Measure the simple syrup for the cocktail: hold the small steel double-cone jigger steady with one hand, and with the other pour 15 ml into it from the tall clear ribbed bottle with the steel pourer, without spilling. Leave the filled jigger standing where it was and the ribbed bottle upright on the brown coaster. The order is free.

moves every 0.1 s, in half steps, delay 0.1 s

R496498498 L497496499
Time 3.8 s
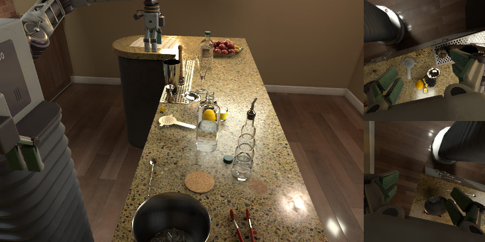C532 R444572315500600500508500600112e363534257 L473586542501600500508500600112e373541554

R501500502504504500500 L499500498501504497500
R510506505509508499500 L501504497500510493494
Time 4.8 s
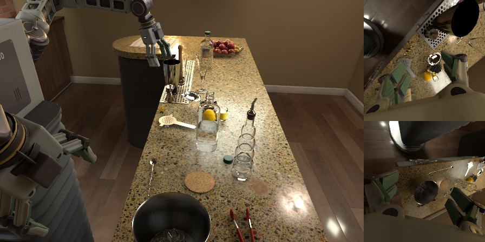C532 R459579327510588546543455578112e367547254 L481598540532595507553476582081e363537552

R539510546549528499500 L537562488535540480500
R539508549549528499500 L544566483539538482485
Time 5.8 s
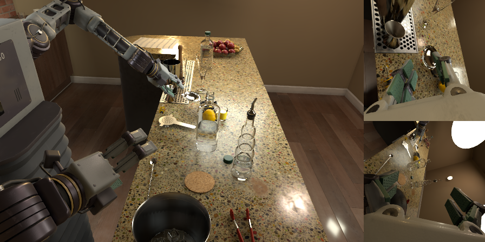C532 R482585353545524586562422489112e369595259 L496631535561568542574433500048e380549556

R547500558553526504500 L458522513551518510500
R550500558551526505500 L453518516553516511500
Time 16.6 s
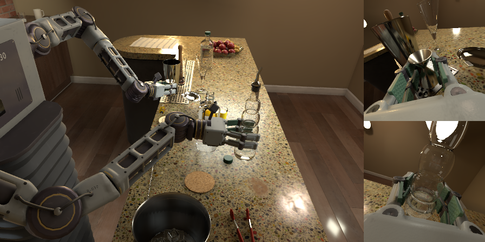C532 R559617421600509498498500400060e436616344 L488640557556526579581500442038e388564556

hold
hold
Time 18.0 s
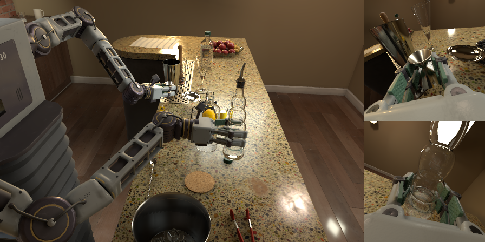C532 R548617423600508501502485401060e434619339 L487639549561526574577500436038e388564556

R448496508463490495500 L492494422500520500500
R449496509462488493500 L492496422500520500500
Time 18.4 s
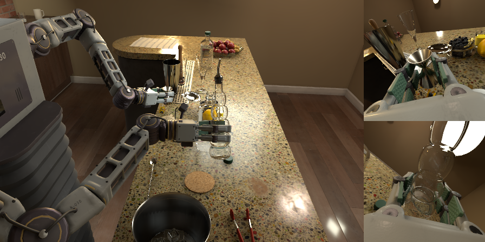C532 R537617425600505508509459409060e433619332 L486639532572526565567500426038e388566556

R453494509463490491500 L492494417500520500500
R453494509463490491500 L491494420500520500500
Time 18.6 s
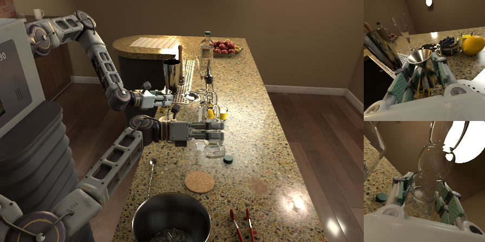C532 R531617426599504511511446416060e433619328 L485639523576526559561500421038e389568556

R454494510465488490500 L491494423499520498500
R457496514465488490500 L491496423499520498500
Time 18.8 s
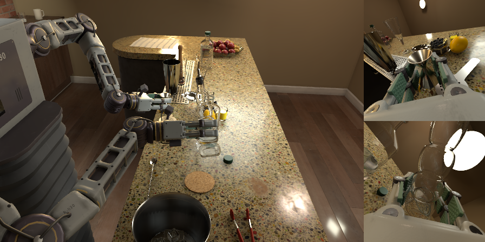C532 R528617427599502513512438423060e434618326 L485639517579526555557500418038e389570555

R459496514464490488500 L493496431500518500500
R461494518464492488500 L494496442500514500500
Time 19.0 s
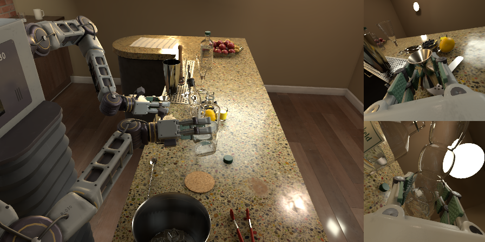C532 R523617429598501518513427432060e434616323 L484638509583526549551500414038e390573555

R464496521465492487500 L494496458500510500500
R465496527465490487500 L495496474500506500500
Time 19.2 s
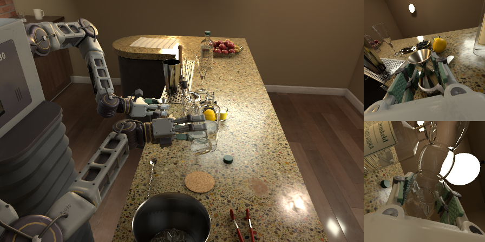C532 R519617431598499522511416446060e435615322 L483638502586526544545500411038e391575554

R470498531465490487500 L497496488
R475496535464492485500 L497496495500502500500
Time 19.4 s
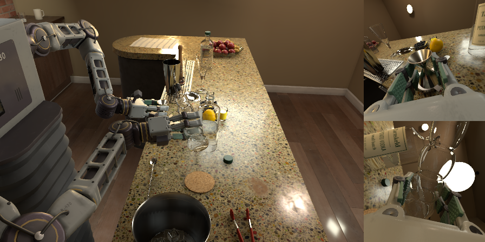C532 R516617434597497524509411455060e436613322 L483638500587526543544500410038e391577554

R478498536466492484500e523474521
R481498534470492486500e527464520
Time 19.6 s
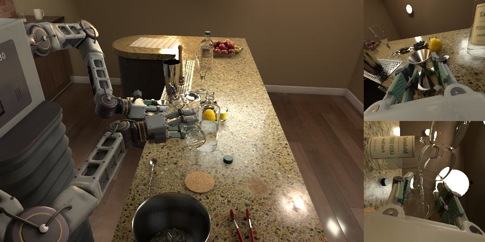C532 R513618439596495529504404471060e438611324 L483638499587526542543500410038e391577554

R485496524476494489500e526464519
R490494514484498494500e520470516
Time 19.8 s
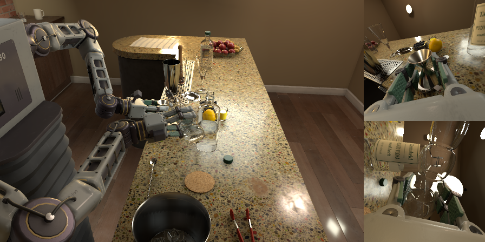C532 R512618442595494531501402479060e441608325 L483638500587526542543500410038e391577554

R493496504e511484510
R496494500497500499500
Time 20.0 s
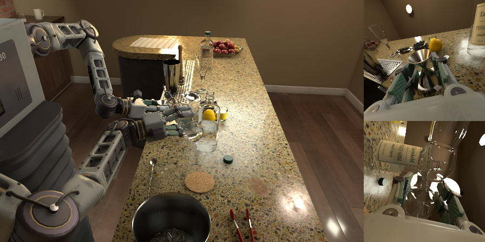C532 R511618444594494532498401486060e443605327 L483638500587526542543500410038e391577554

R496496498
hold
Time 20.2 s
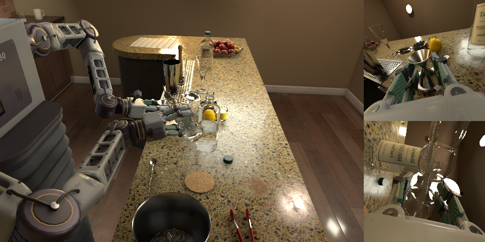C532 R511618444594494533498401487060e443604327 L483638499587526542543500410038e391577554

R499496498
R498504501496500498500e504492507
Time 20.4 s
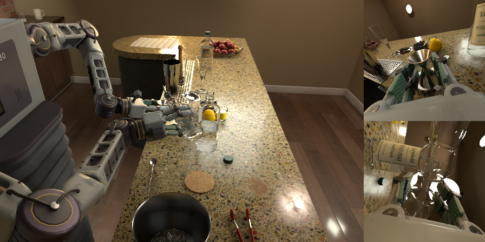C532 R511618444594494533498401487060e443604327 L483638499587526542543500410038e391577554

R497512502492498495500e510484512
R497518507486498493500e518472517
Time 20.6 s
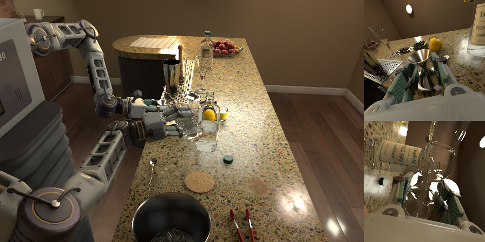C532 R511619444594494533498401489060e444603327 L483638500587526542543500410038e391577554

R498518508476500489500e522462524
R498496508472500487500e527446528
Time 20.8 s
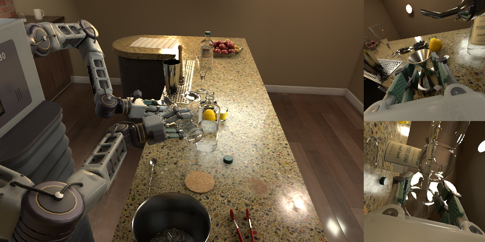C532 R511621445594493534495400493060e445601329 L483638500587526542543500410038e391577554

R494472506471500488500e530430524
R493456507471500488500e527426520
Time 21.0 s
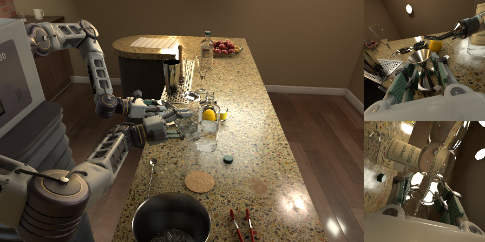C532 R511621446593491535488401507060e448595331 L483638500587526542543500410038e391577554

R493452507474500489500e522434519
R494460506482500490500e516442518
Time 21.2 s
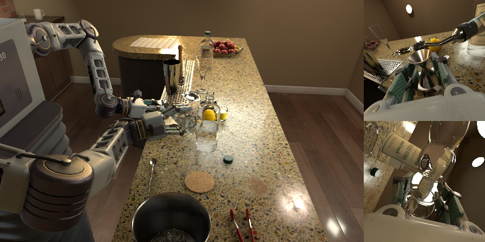C532 R510618447593491535485402515060e451587333 L483638500587526542543500410038e391577554

R495472503490500495500e511456517
R497484499496500498500e506474513
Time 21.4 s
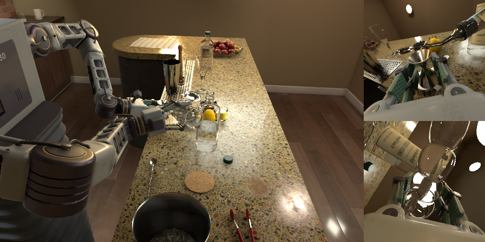C532 R510613448593491536481405524060e453581334 L483638500587526542543500410038e391577554

hold
hold
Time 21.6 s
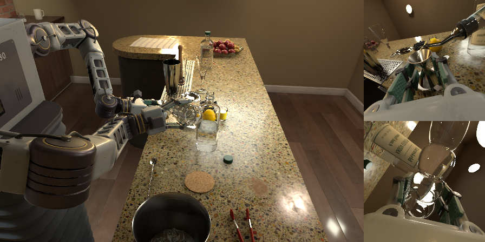C532 R510612448593491536481405525060e454577335 L483638500587526542543500410038e391577554

hold
hold
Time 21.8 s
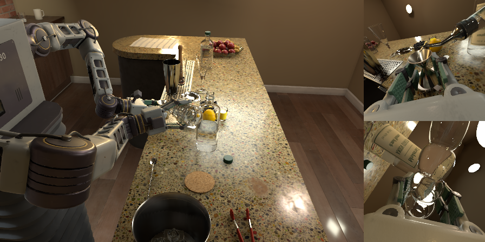C532 R510612448593491536481405525060e454577335 L483638500587526542543500410038e391577554

hold
hold
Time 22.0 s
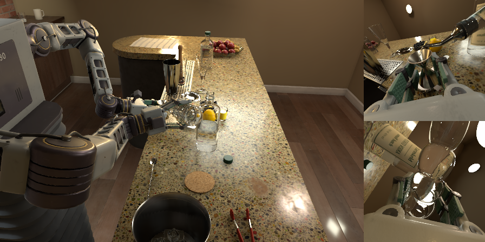C532 R510612448593491536481405525060e454577335 L483638500587526542543500410038e391577554

hold
hold
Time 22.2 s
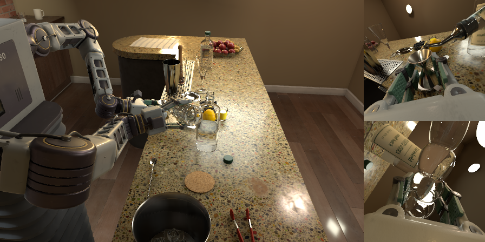C532 R510612448593491536481405525060e454577335 L483638500587526542543500410038e391577554

hold
hold
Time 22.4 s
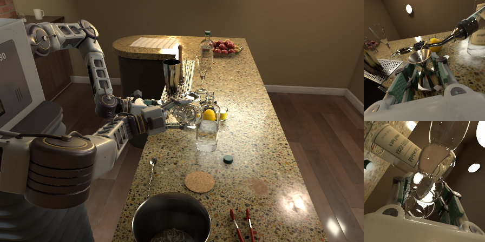C532 R510612448593491536481405525060e454577335 L483638500587526542543500410038e391577554

hold
hold
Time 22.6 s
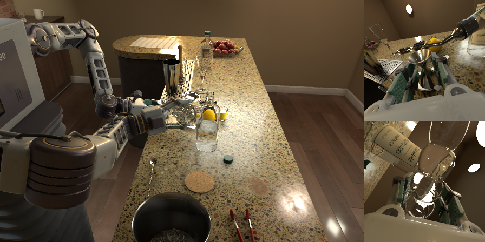C532 R510612448593491536481405525060e454577335 L483638500587526542543500410038e391577554

hold
hold
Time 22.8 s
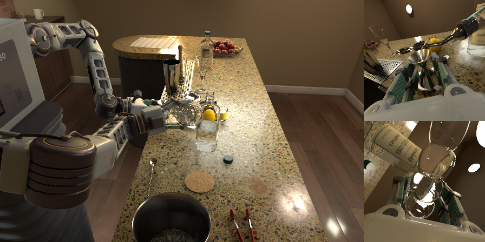C532 R510612448593491536481405525060e454577335 L483638500587526542543500410038e391577554

hold
hold
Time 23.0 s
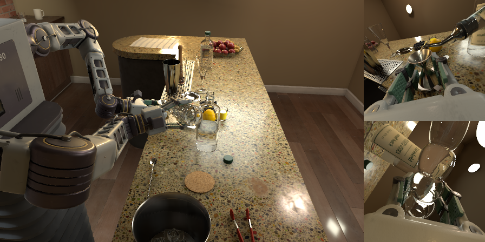C532 R510612448593491536481405525060e454577335 L483638500587526542543500410038e391577554

hold
hold
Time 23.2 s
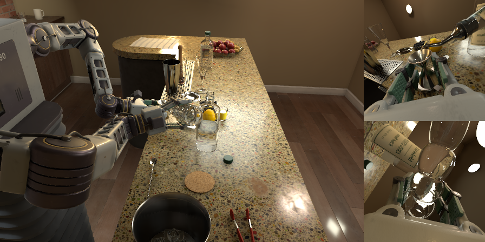C532 R510612448593491536481405525060e454577335 L483638500587526542543500410038e391577554

hold
hold
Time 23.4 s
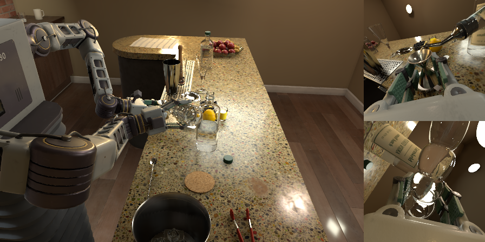C532 R510612448593491536481405525060e454577335 L483638500587526542543500410038e391577554

hold
hold
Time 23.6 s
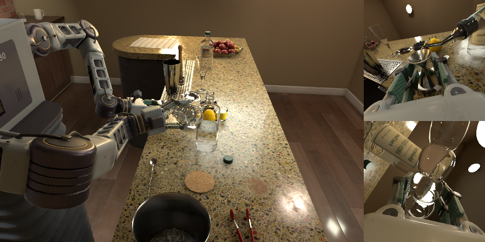C532 R510612448593491536481405525060e454577335 L483638500587526542543500410038e391577554

hold
hold
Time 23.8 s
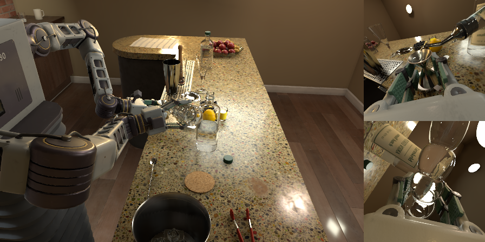C532 R510612448593491536481405525060e454577335 L483638500587526542543500410038e391577554

R498504497506500501500e500502507
R498516494510500505500e500500512
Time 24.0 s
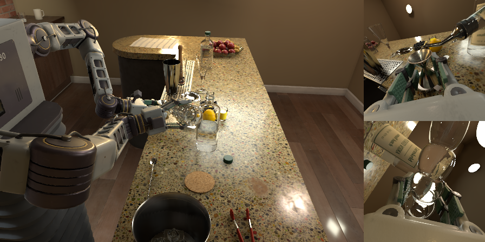C532 R510613448593491536481405525060e454577335 L483638500587526542543500410038e391577554

R501534490521500510500e499510513
R501542487530500514500e494530506
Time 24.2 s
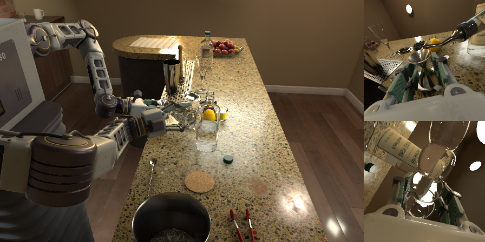C532 R510615448593491536483404520060e454577336 L483638500587526542543500410038e391577554

R500536486535500518500
R500514486535500518500
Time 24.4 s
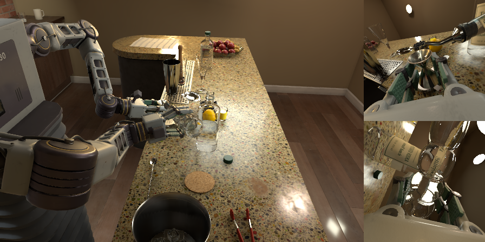C532 R511621447593492535488401508060e453580337 L483638500587526542543500410038e391577554

R500482486535500518500 L498496497502500499500
R499456487534500516500 L497496499
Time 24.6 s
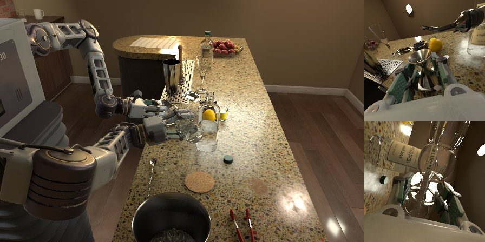C532 R511622445594493534495400495060e452583335 L483638500587526542543500410038e391577554

R500454488534500516500 L498496504501498497500
R497468492536500515500 L497496509501498497500
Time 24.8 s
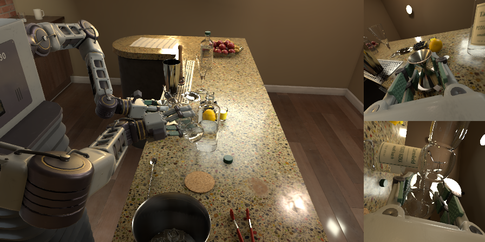C532 R511617444594495533501402482060e452584332 L483638500587526542543500410038e391577554

R496476491536502515500 L497498514502496499500
R497478485534502516500 L499498520502494499500
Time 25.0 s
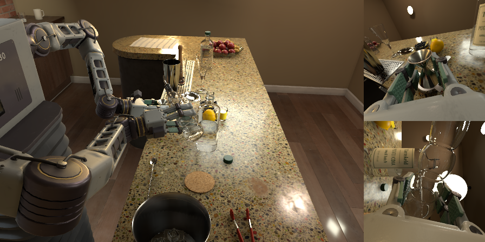C532 R511615444595496532507405469060e451585330 L483638501587525543544500410038e391577554

R499480479534502516500 L500496529503492498500
R499480477536502515500e485532476 L499496536503490498500
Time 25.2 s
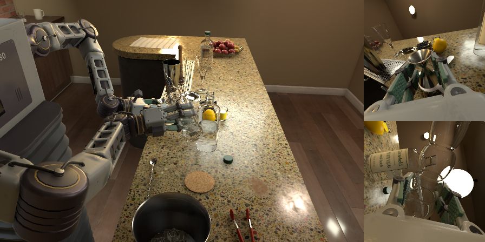C532 R511613442595498531512411456060e450588328 L483639504586524545547500412038e391576554

R501482476536502515500 L499498543502488499500
R501484473536502515500 L501498549501486497500
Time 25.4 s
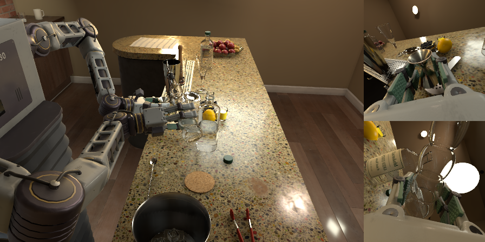C532 R511612440595500530517418445060e449591325 L484639508584523549550501413038e390575555

R505484471536504515500 L502496558501484497500
R508484471534504516500 L502496563500484500500
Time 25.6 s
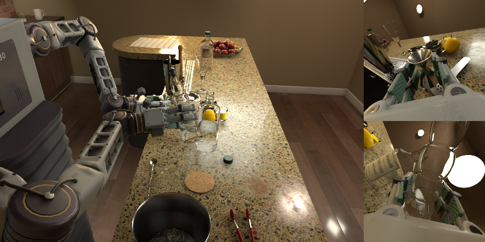C532 R512611438596501529520425437060e447593322 L484639512582523552553501415038e390573555

R511486469533504514500 L504496564500484500500
R512486466535506513500 L503498567500482500500
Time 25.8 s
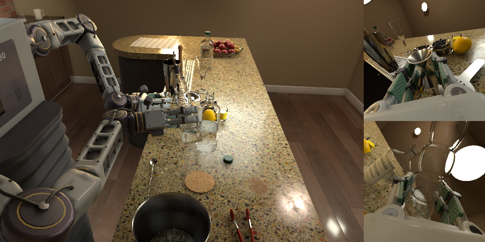C532 R513609434596503528524438425060e446595319 L485639521578523558559501419038e389571555

R512490466536506512500 L501498568500480500500
R515490464536508512500 L502498570500480500500
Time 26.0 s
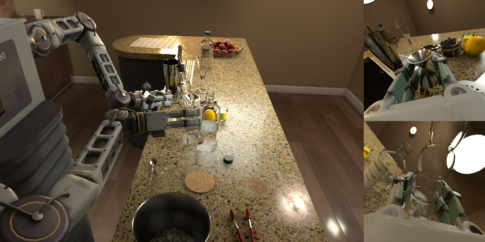C532 R515608431596505526525450417060e444597317 L485639529574523563565501424038e389569556

R517494463535508513500 L503496567500482500500
R515494464535506513500 L502496563500484500500
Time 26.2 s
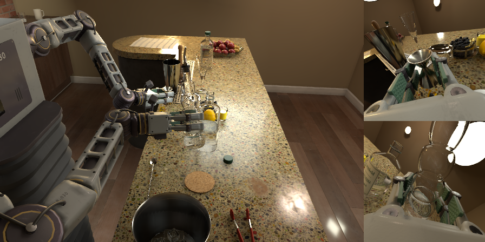C532 R517608427597506524524463410060e442600315 L486640536570523568570501428038e389567556

R515502464536506512500 L502496558502484499500
R517508463535508510500 L501496554502486499500
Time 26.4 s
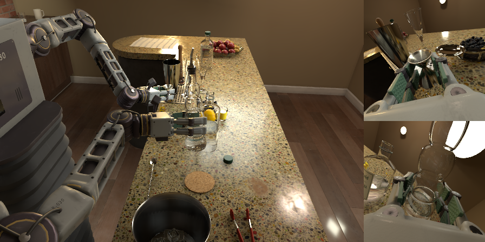C532 R518608424597507523524473407060e440602312 L487640542566523571573500432038e389566556

R519528459532508508500 L502496547500488500500
R519548456526508507500 L501496542500490500500
